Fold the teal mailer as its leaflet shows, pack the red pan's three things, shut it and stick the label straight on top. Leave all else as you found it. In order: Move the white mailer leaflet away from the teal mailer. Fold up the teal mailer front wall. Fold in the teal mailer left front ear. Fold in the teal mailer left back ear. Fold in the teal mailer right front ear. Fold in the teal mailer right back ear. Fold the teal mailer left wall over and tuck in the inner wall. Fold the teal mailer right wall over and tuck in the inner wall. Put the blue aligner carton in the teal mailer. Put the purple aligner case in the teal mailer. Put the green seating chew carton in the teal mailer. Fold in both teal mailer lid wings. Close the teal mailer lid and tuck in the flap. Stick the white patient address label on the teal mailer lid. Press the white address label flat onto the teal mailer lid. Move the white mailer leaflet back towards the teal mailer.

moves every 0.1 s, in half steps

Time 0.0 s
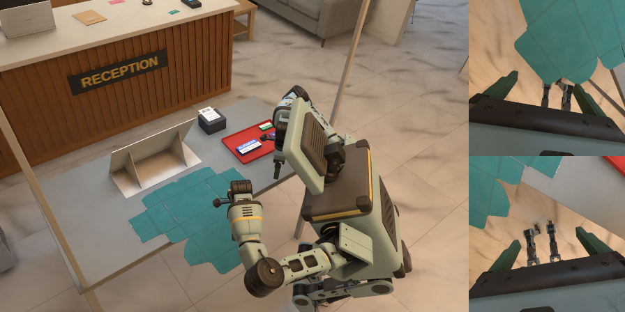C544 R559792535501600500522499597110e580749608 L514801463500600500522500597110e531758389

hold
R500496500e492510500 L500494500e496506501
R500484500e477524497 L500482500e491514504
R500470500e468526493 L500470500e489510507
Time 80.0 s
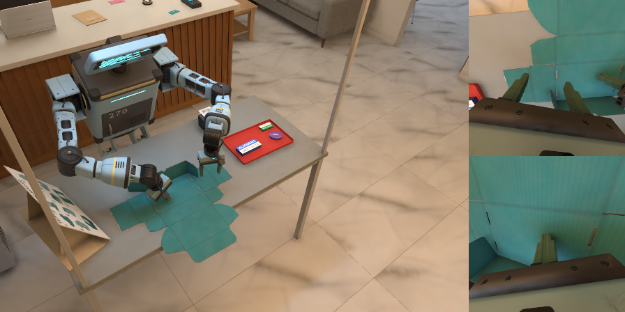C544 R436839528528594520442534426000e346769515 L486813543495600498408495462071e493758621

L541542480500454500500
L525566486500480500500
L509584491
L500586493
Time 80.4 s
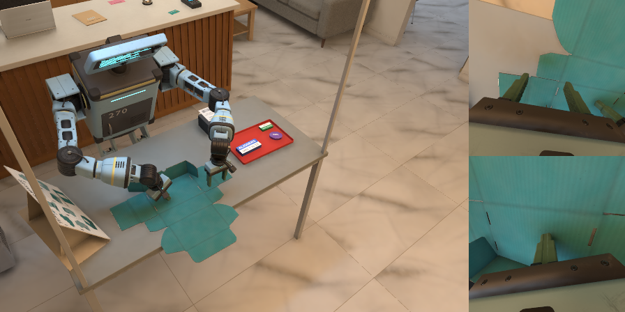C544 R436839528528594520442534426000e346768515 L491826540495600497418495442071e491764618

L498556496
L500520497
hold
hold
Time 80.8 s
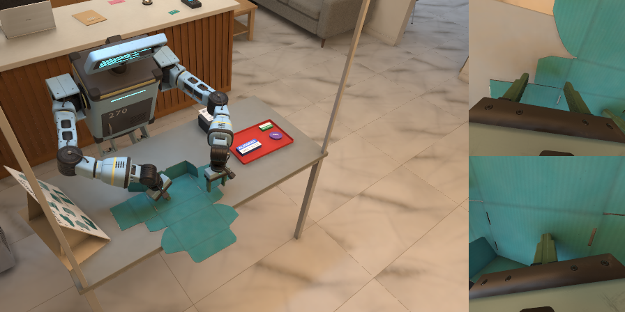C544 R436839528528594520442534426000e346768515 L491833540496600497418495443071e490768618

L503524500
L501544498
L498544496e493514493
L493528493
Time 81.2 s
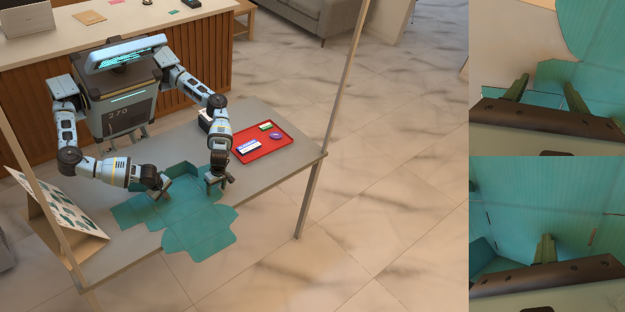C544 R436839528528594520442534426000e346769515 L491840539496600497418495443071e488771617

L491514491
L488506489
L485506487
L485506487
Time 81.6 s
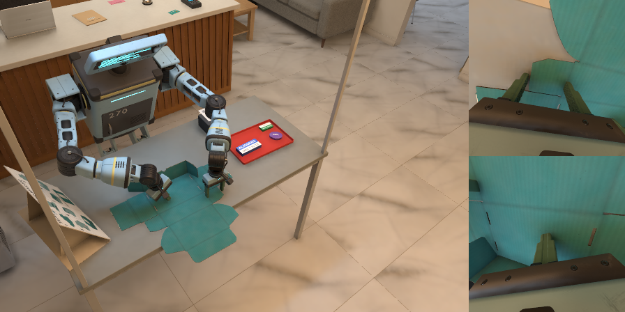C544 R436839528528594520442534426000e346769515 L489840538497600498418496443071e487771615

L489500492
L490490493
L490476493
L487464491
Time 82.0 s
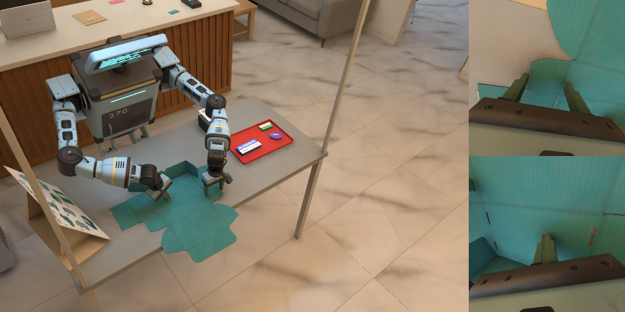C544 R436839528528594520442534426000e346769515 L488837538497600498418496443071e487770615

L481460486
L474460481
L466462478497502500500
L463470476494502501500
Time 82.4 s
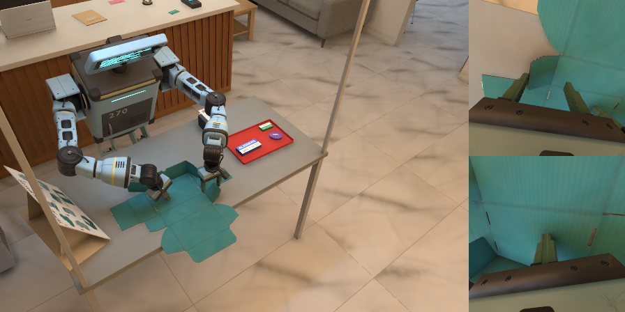C544 R436839528528594520442534426000e346769515 L484828535498600497418497443072e487766613

L458478472493502503500
L457486471492500501500
L453494469490500503500e491496489
L452506468491502506493e488502489
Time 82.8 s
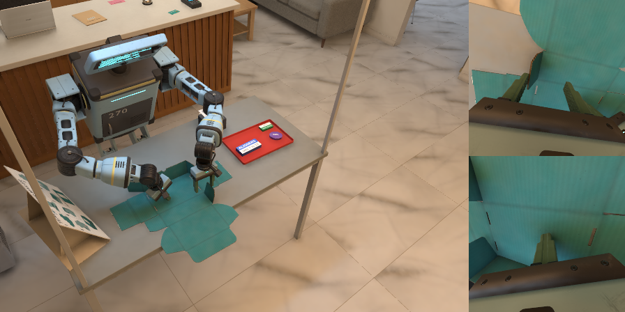C544 R436839528529594520442534426000e346769515 L476822529499600491418495443071e485763611

L452524468489502509500e488516489
L455542470489500509493
L468564477
L482578487500500503493
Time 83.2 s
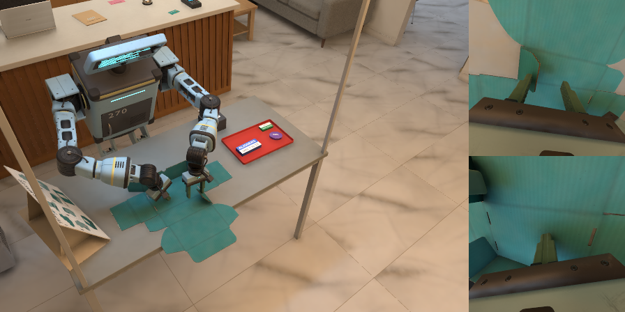C544 R436839528529594520442534426000e346769515 L468830524496599487418489444051e481766607

L491566491502500501500
L495544494502500497493
L500528497
R496516502 L503506500500500497493
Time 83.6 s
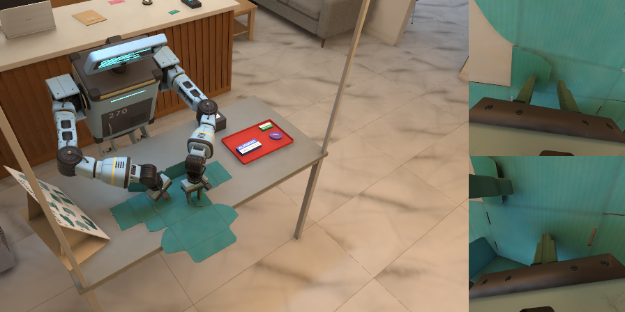C544 R436839528529594520442534426000e346769515 L467838523498599488418491444037e477771605

R497486500 L517470510495500496500
R497452500499502502500 L526438522494500498493e544464534
R497424500 L513418537496500512500e550462546
R490424503499506502510 L483420547497502528493e547476551
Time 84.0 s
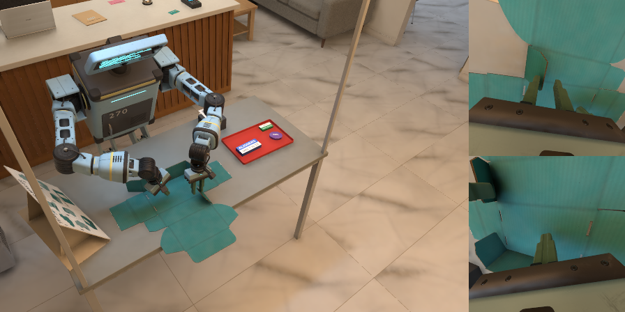C544 R436827529528594519440533427000e344764514 L469824529493599484418485444023e485766612

R474440501500528510507 L459450550498502533500e541498552
R457456501500552517509e477448491 L442488549498502530493
R443468503499564522500 L430528546496502522500
R438470504498568523511 L431548537494500515494
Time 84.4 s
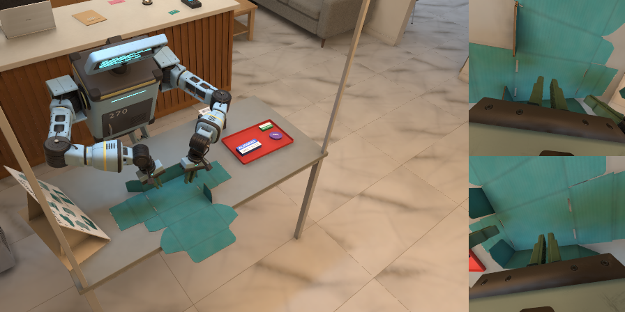C544 R426818529521597509414523455011e339753512 L457823538475595481422468446008e493768622

R432476505500570524500 L454566523
R432478505500570524504 L481568509499500504497
R435482512500570524500e489462502 L496566499
R436486520499570522500 L500560500500500500500
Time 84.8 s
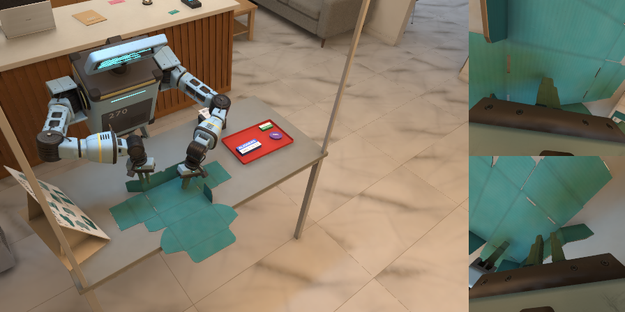C544 R411813531506600500400506505015e335745511 L453837540472594481423466447000e492776624

R442494532497570508500 L500546500
R447504543493570493503 L500532500
R451514551492568484500 L499524502
R457520553490566483500 L499524502
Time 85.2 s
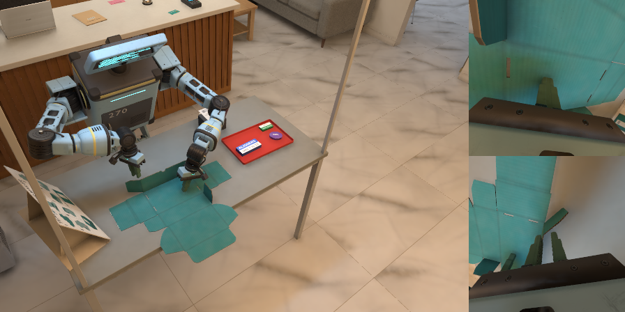C544 R399814541509599491416513553018e328742511 L453840540472594479423465447000e491779625

R460524552490566483500e497520498
R462526549490566483500
R473546530494546488500
R490570507497520493503
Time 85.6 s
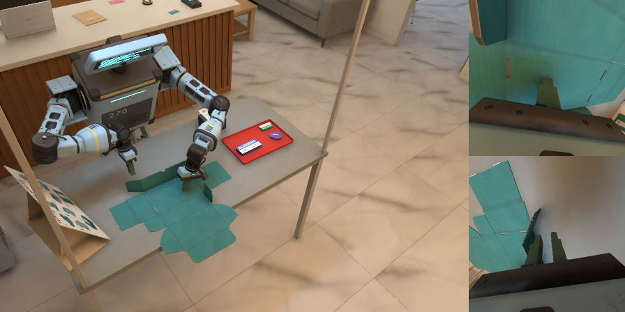C544 R393822550514597480444524579018e329748510 L453840540472594479423465447000e491779625

R499586492
R502590487e506550502
R501562491e506532502
R501524496
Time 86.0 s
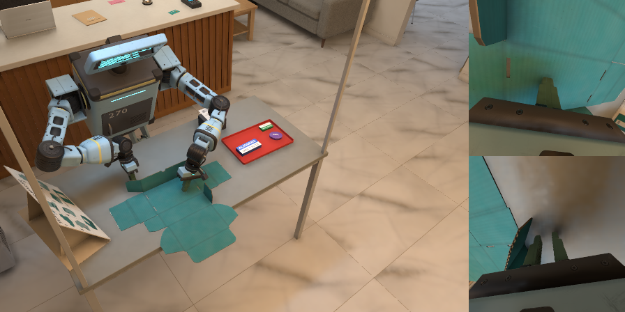C544 R393837548514597480445525580021e330758510 L453840540472594480423465447000e491779625

hold
R502498497
hold
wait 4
R502502497
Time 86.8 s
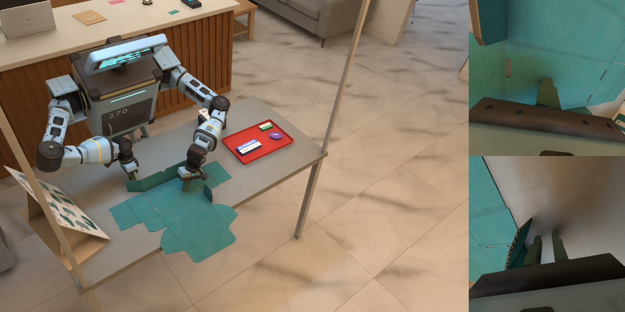C544 R393837548514597480445525580021e330758510 L453840540472594480423465447000e491779625

hold
hold
R489500475
R480498453
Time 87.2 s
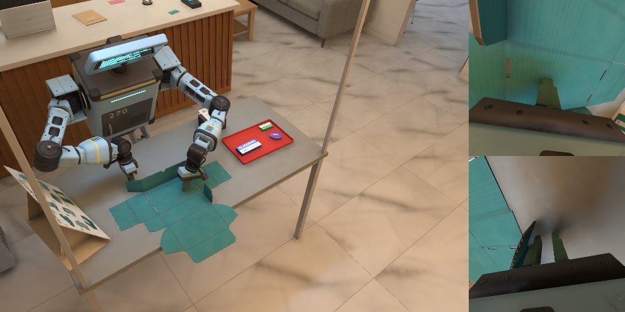C544 R391837545514597480445525580021e328758510 L453840540472594480423465447000e491779624

R487496443
R501496447502500501515
R516494455
R523494465502500504537
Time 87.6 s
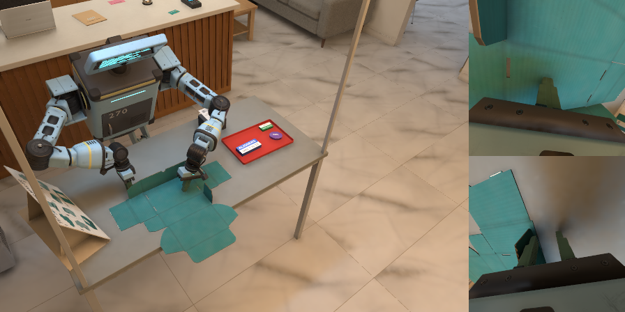C544 R392836535514597481444523580043e321756510 L453840540472594480423465447000e491779625

R531492478510500510500
R540488489521500515528
R549484504525500516500e554484504
R555480515522500514494
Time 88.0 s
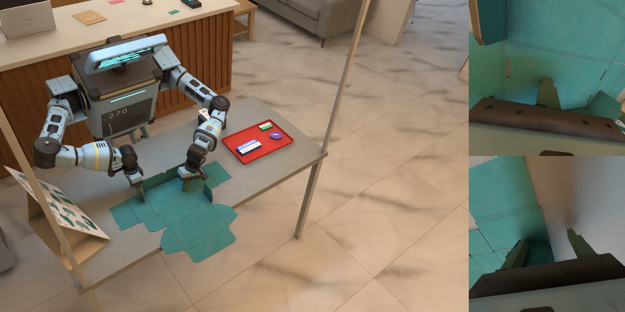C544 R401833534503600495443506582076e329753510 L453840540472594480423465447000e491779625

R560482526513500509493
R559490531506500505493
R560496523
R554500514500500500493
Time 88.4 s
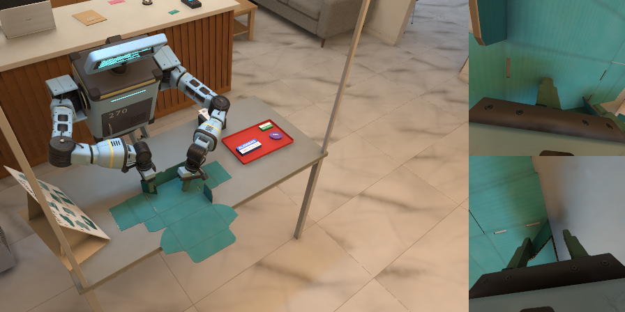C544 R413831540500600500443500582056e343753513 L453840540472594480423465447000e491779625

R530500509
R505500511500500500493
R492502511
R490502510
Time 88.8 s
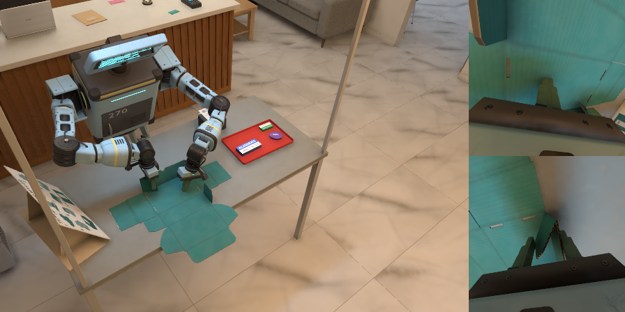C544 R414830542500600500443500582049e346754514 L453840540472594480423465447000e491779625

R501502498
R511502485
R515502479
R515502476501500498525
